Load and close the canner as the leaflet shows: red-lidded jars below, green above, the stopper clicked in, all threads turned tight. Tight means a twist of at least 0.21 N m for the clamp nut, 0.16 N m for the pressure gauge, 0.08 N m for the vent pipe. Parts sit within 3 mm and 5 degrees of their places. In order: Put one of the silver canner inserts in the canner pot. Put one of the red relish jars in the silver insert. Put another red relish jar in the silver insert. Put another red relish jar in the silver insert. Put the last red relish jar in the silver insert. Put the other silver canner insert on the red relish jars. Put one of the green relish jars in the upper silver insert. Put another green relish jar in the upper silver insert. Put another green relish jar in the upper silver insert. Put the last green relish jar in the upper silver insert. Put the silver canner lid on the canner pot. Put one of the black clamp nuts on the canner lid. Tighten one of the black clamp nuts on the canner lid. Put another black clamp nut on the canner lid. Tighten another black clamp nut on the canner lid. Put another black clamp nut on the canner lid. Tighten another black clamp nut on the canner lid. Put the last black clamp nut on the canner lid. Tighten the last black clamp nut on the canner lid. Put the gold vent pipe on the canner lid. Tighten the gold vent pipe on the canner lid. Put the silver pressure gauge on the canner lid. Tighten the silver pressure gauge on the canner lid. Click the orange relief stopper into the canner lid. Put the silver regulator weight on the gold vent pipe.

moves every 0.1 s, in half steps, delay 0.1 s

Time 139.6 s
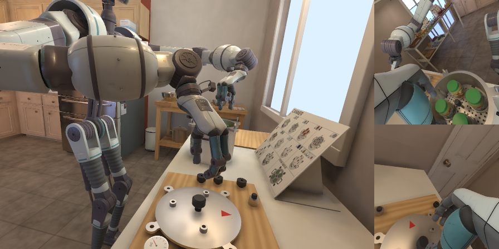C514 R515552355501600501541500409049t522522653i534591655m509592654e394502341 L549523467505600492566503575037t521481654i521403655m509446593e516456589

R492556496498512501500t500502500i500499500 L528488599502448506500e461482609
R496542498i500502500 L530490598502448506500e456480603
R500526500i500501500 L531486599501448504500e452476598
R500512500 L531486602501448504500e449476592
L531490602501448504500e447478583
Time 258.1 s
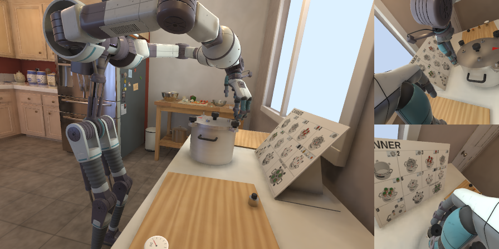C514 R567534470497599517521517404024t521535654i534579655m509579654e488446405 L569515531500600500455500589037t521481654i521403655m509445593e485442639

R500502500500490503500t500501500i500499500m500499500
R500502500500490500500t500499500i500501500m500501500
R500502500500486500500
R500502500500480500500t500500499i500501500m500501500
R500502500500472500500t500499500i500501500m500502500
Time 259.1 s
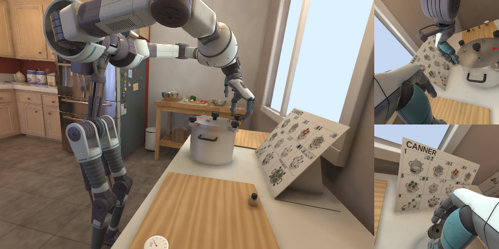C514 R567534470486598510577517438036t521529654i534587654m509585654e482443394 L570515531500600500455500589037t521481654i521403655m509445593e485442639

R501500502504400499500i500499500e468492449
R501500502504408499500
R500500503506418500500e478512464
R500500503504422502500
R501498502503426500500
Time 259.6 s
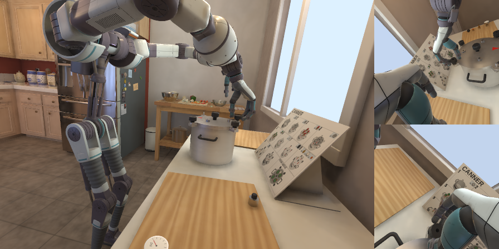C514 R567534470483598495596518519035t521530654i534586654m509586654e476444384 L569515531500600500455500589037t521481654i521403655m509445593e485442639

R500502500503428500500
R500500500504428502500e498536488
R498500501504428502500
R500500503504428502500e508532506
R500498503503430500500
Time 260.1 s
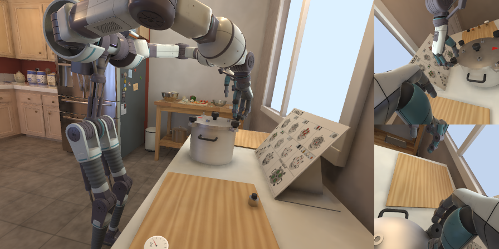C514 R567535470489598486562518576035t521530654i534586654m509586654e476453382 L569515531500600500455500589037t521481654i521403655m509445593e485442639

R500496503501428502500
R497502503500420503500e522540536
R498502501501414502500
R498498501501408502500e532526557
R497504500500402503500
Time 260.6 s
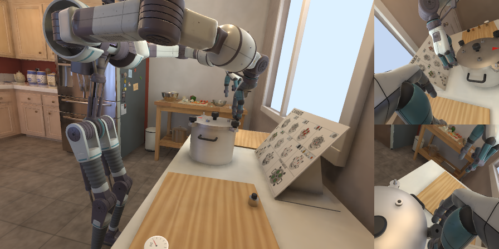C514 R567534470503598483493517598035t521530654i534586654m509586654e482463391 L570514531500600500455500589037t521481654i521403655m509445593e485442639

R498498501500396503500e541510577
R498500501498390504500
R498498501497388503500e538492583
R497498500496386501500
R497496497496386501500e524480563
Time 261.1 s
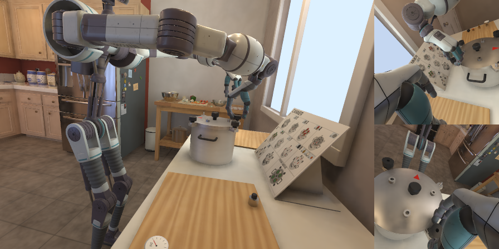C514 R567534470516598493413517546035t521530654i534586654m509586654e491464410 L570515531500600500455500589037t521481654i521403655m509445593e485442639

R499498498497386503500
R499498498497400500500e510476534
R499502498497426500500
R502498499496456501500
R500502500496482501500
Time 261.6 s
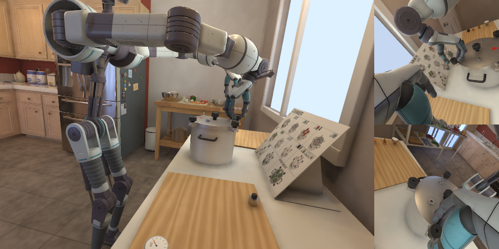C514 R567534470516598508409518462035t521530654i534586654m509586654e493459417 L570514531500600500455500589037t521481654i521403655m509445593e485442639

R500500500
R502498499
R500500500500500500500
hold
hold
R500500500500504500500t500505500i500497500m500497500
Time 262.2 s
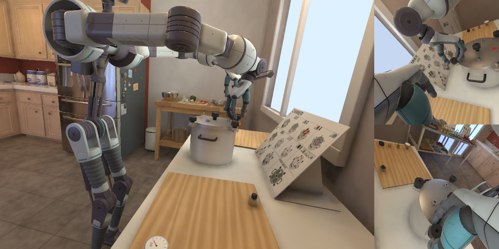C514 R567534470515599507411517458035t521530654i534586654m509586654e493459417 L569515531500600500455500589037t521481654i521403655m509445593e485442639

R500500500500508500500t500507500i500495500m500495500
R500500500500512500500m500495500
R500500500500514500500t500501499i500495500m500495500
R499500498500520500500i499500500m500495500e500498497
R500500500500526500500t501502499i500499500m500499500
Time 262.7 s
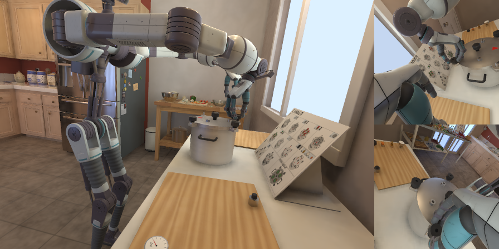C514 R566534471516599506407517467026t521534654i534581655m509580655e493460417 L570515531500600500455500589037t521481654i521403655m509445593e485442639

R500498500499542498500t502510498i499497499m500498499
R501500502500560500500t502517496i499493498m500495497
R503500500500584500500t503519496i499492498m500493497e492514475
R500500500500604500500t503520495i499492498m499493497
R500500500502614499500i499491498m499492497e477512438
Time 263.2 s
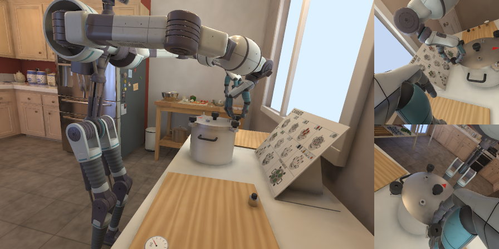C514 R567534471517598495404518523023t520536653i534581655m509580654e492463412 L570515531500600500455500589037t521481654i521403655m509445593e485442639

R500500500502614499500
R500500500502612499500e464502420
R500502500502610499500
R500502500502604499500e460478421
R500502500502600499500e462462430
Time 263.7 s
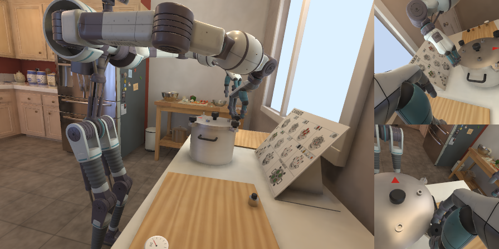C514 R567534470504598482472519594023t520536653i534580655m509579654e484462394 L570515531500600500455500589037t521481654i521403655m509445593e485442639

R500502500500594497500
R499502498500584497500e469462453
R499502498500580497500
R500502500500576497500e481448477
R500504500500572497500
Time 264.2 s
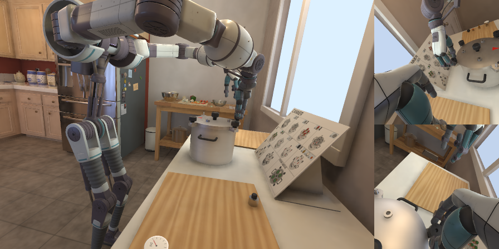C514 R567534470490598484551518584023t520536653i534580655m509579654e477450384 L570515531500600500455500589037t521481654i521403655m509445593e485442639

R499504498499570498500e492442499
R500504500499570498500
R500504500499570498500e499464511
R498504501499568498500e501506502
R498504501497570500500e505546496
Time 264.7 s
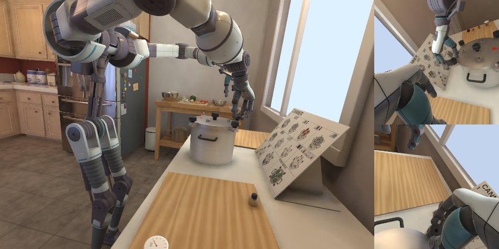C514 R567534470484598494592517535023t520536653i534580655m509579654e476441384 L569515531500600500455500589037t521481654i521403655m509445593e485442639

R500504500497578500500e512548505
R500504500497588500500
R498504501496596501500
R498504501496602501500e536492559
R500504500494608500500
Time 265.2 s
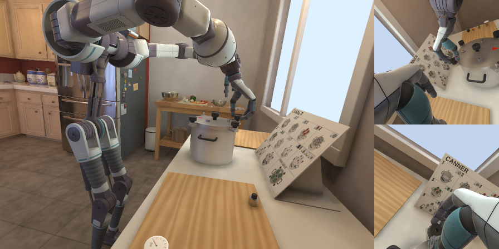C514 R567534470484598509589518458023t520536653i534580655m509579654e481446390 L569515531500600500455500589037t521481654i521403655m509445593e485442639

R500502500496612501500e540506573
R500502500496600501500
R500502500494574502500
R500502500497546503500
hold
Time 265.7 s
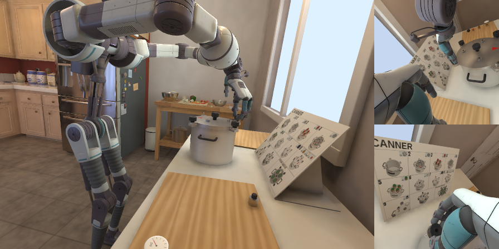C514 R566534470496598517526518405023t520536653i534580655m509579654e488449403 L569515531500600500455500589037t521481654i521403655m509445593e485442639

R502502499498504501500
hold
hold
R503502500498496501500t502510498i499495499m500496499
R503502500500492500500t500501500i500499500m500499500e500492500
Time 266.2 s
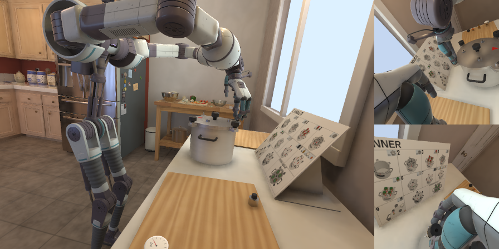C514 R566534470497599517521517404023t520536653i534580655m509579654e488449404 L569515531500600500455500589037t521481654i521403655m509445593e485442639

R502502499500488500500t500499500i500501500m500501500
R502502499501484502500
R501502502501480502500t500500499i500501500m500502500
R501502502500472500500i500501500
R503500500500458500500t500496500i500505500m500505500
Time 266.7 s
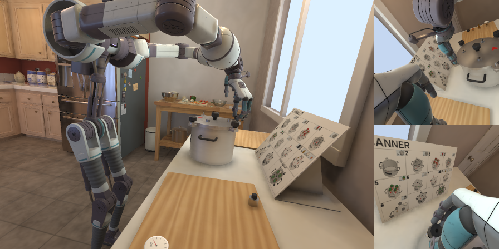C514 R567534470494598516535517408027t520534653i534582655m509581654e487448402 L570515531500600500455500589037t521481654i521403655m509445593e485442639

R500500500500440500500t501495500i500505500m500505500e482488466
R501500502503416500500t501496500
R501500502503398500500t501499500i500500499e464492439
R500502500503396500500i500499500e465490443
R501500502504400499500i500499500e469488450
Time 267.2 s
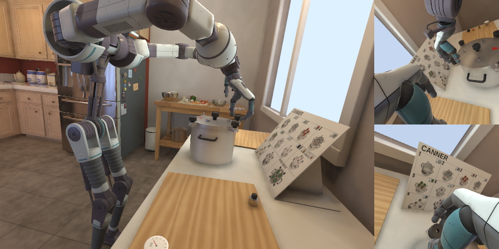C514 R567534471484598507588517455036t521529653i534586654m509586654e480445390 L569515531500600500455500589037t521481654i521403655m509445593e485442639

R500502503506408500500
R500500503503416500500e478512464
R501500502503420500500
R501498502506424500500
R499502498504426502500e493530485
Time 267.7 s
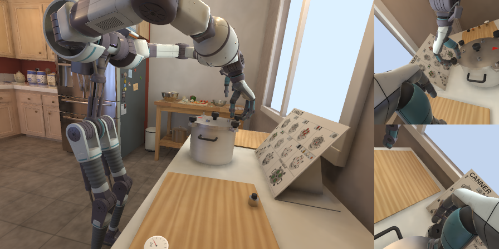C514 R567534471484598492592518534036t521530653i534586655m509586654e476449382 L570514531500600500455500589037t521481654i521403655m509445593e485442639

R499502498503428500500
R500500503503428500500
R497502503503428503500e509530511
R498500504503426503500
R500498503501424502500e519532526
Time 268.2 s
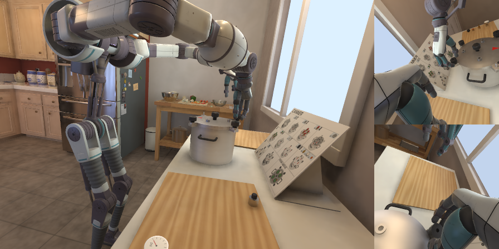C514 R567534470492598484550518585035t521530653i534586655m509586654e477457383 L569515531500600500455500589037t521481654i521403655m509445593e485442639

R497504500501418502500
R498500501501412502500e530532548
R498498501501406504500
R497498503500400503500e539514572
R496504501500394503500
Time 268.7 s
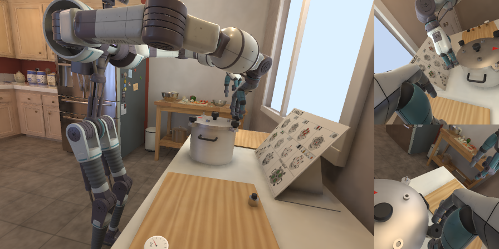C514 R567534470506598484472517594035t521530653i534586655m509586654e484465396 L570514531500600500455500589037t521481654i521403655m509445593e485442639

R497500500498390501500e540500582
R497498500497386503500
R497498500497386503500e530484576
R497502500497386503500
R499500498496386501500e517476546
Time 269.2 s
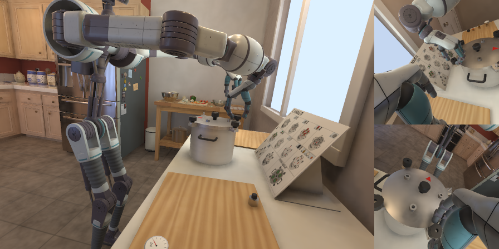C514 R567535470518598498404518522035t521530653i534586655m509586654e492463413 L569515531500600500455500589037t521481654i521403655m509445593e485442639

R499498498496404501500
R499498498496432501500
R500500500498460501500
R500500500498484501500
hold
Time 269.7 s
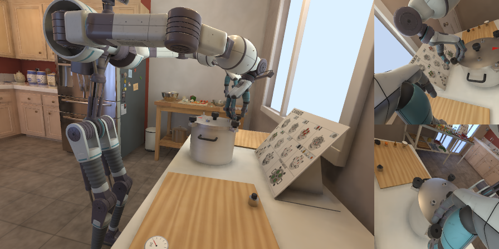C514 R567534470515598508411517458035t521530653i534586655m509586654e494460417 L569515531500600500455500589037t521481654i521403655m509445593e485442639

hold
Ri500499500
R499500498499504498500t500504500i500496500m501496500
R499500498499508498500t500505500i500495500m501495500
R500500500500512500500i500494500m500495500
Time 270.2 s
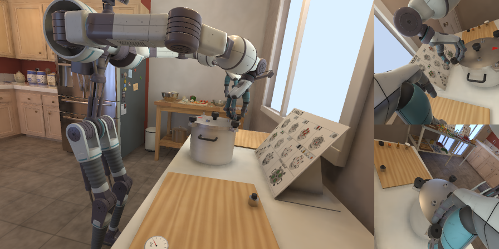C514 R566534470516598507410517459031t521532653i534584655m509584654e493460417 L569515531500600500455500589037t521481654i521403655m509445593e485442639

R500500500501514502500t500504500i500494500m500495500e501498502
R498502501500520500500t500499500i500499500m500495500
R500500503500528500500m500495500
R501500502500542500500t502507499i499495499m500498499
R503500500500560500500t502515497i499491498m499496498e497512490
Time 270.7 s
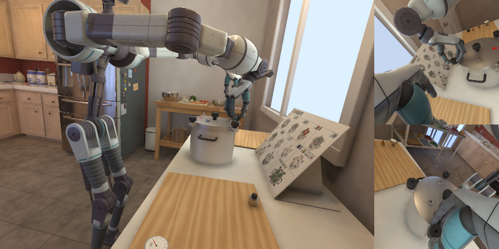C514 R566534471517599503404517478027t520532653i534581655m509578655e493462416 L569515531500600500455500589037t521481654i521403655m509445593e485442639

R503500500499584498500t503520495i499489497m499493496
R501500502499604498500e484516459
R501502502502612499500t503518495i498488497m500491497
R502500499502614499500t503519495i498489497m500492497e471508428
R502500499502612499500
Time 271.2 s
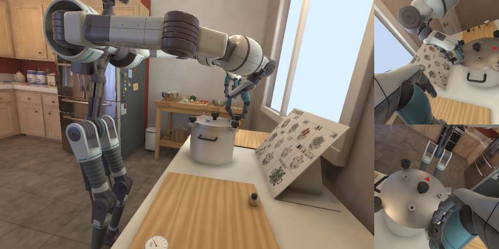C514 R567535471514598488422518560023t520535653i534579655m509578654e489465405 L570515531500600500455500589037t521481654i521403655m509445593e485442639

R502502499502610499500e461496416
R502502499503606497500e459478420
R500502497502600496500e459466430
R500502497500592497500
R500502497502584499500e471462453
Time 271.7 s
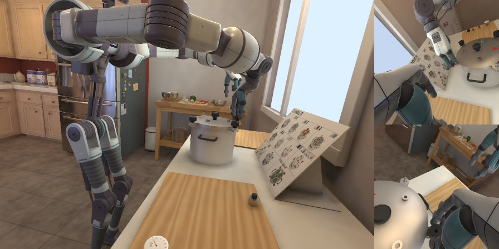C514 R567534470498598481508519598023t519535653i534579655m509578654e480459388 L570514531500600500455500589037t521481654i521403655m509445593e485442639

R499504498502580499500t505519495
R497504497500576497500
R497502497500572497500e486446486
R497504497499570498500
R497504500499570498500
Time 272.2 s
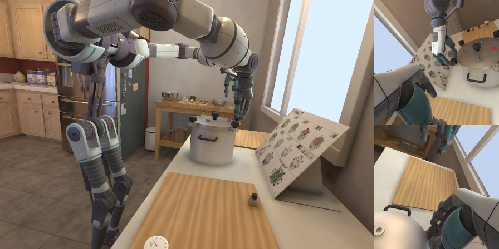C514 R567534470487598488571518568023t520535653i534579655m509578654e476446383 L570515531500600500455500589037t521481654i521403655m509445593e485442639

R497504500499570498500e500468506
R497504500497570500500e500510500
R497504500497570500500e506530500
R496504501497576500500
R496504501497584500500t506519495m499493498
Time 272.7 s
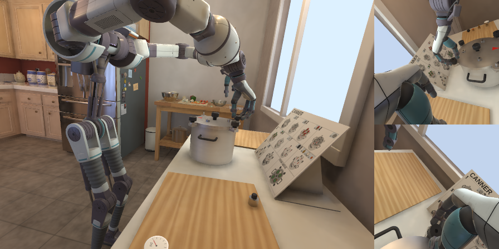C514 R567534470483598500598517509023t520535653i534579655m509578654e477446384 L569515531500600500455500589037t521481654i521403655m509445593e486442639

R496504501494592500500e527488545
R496504501496600501500
R497504503496606501500e538498567
R497504503496612501500
R497502503496602501500e535510570
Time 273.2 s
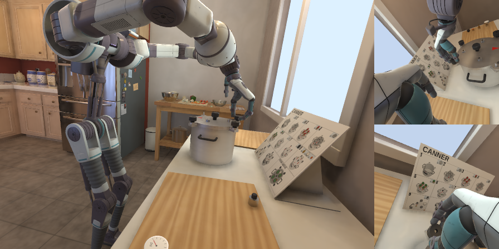C514 R567534470489598514566518427023t521535653i534579655m508577654e485445397 L569515531500600500455500589037t521481654i521403655m509445593e485442639

R500502503496576501500
R500502503497548503500
R500502503497522503500
hold
hold
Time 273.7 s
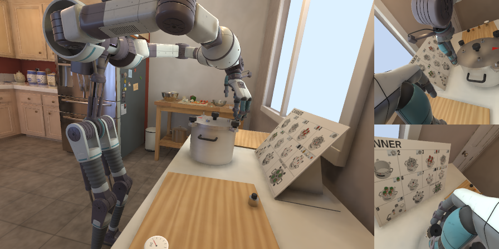C514 R566534470497599517521517404023t521535653i534579655m508577654e488447405 L569515531500600500455500589037t521481654i521403655m509445593e485442639

hold
R501502502501496502500t503512497i499493498m500496498
R501502502501492502500t500502500i500499500m500499500
R503502503500488500500t500499500i500501500m500501500
R503502503500484500500
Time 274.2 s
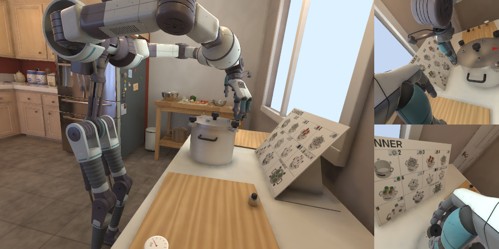C514 R566534470496599517524517405024t521534654i535580655m508578654e488447404 L569515531500600500455500589037t521481654i521403655m509445593e485442639

R501504502500480500500t500499500m500501500e495492491
R501502502500472500500i500501500m500501500
R501500502501456502500t500496500i500504500m500505500
R501500502503440500500t500495500i499506500m500508500e482492463
R501502502503416500500t501498500i499505499m501508500
